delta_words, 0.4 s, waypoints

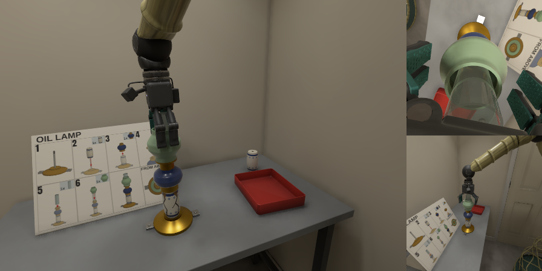R -113 157 482, 0 100 0, -36 0 93, 112. Base. Camera 422, -2 30 95, 100 5 0

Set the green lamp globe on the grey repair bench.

R right 1 down 6 tipaway 0 B500500500
